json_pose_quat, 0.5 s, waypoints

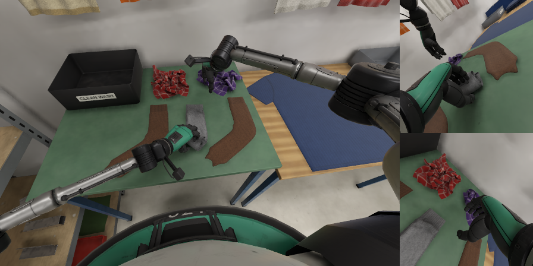R 616 -129 987, 0 -1 -100, 100 8 0, 55, tips 15 12 124, 21 82 125, 4 82 125, -13 82 121, -27 84 110. L 404 -29 887, 29 -30 -91, -61 67 -42, 41, tips 15 -19 124, 21 -74 125, 4 -75 125, -12 -75 122, -27 -77 109. Base. Head -9 54. Camera 80 -11 1424, 56 -9 -82, -15 -99 0
{"right": {"position": [0.616, -0.129, 0.987], "rotation": [0.004, 0.678, 0.735, -0.002], "gripper": 0.055, "thumb": [0.015, 0.012, 0.124], "index": [0.021, 0.082, 0.125], "middle": [0.004, 0.082, 0.125], "ring": [-0.013, 0.082, 0.121], "little": [-0.027, 0.084, 0.110]}, "left": {"position": [0.404, -0.029, 0.887], "rotation": [0.083, -0.353, 0.910, -0.199], "gripper": 0.041, "thumb": [0.015, -0.019, 0.124], "index": [0.021, -0.074, 0.125], "middle": [0.004, -0.075, 0.125], "ring": [-0.012, -0.075, 0.122], "little": [-0.027, -0.077, 0.109]}, "base": [0.000, 0.000, 0.000], "head": [-0.150, 0.950]}

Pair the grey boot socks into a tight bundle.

{"right": {"gripper": 0.056, "thumb": [0.015, 0.011, 0.124]}, "left": {"position": [0.408, -0.033, 0.886], "rotation": [0.096, -0.355, 0.898, -0.244], "gripper": 0.026, "thumb": [0.015, -0.026, 0.124], "index": [0.021, -0.065, 0.125], "middle": [0.004, -0.067, 0.125], "ring": [-0.012, -0.066, 0.122], "little": [-0.027, -0.067, 0.109]}}
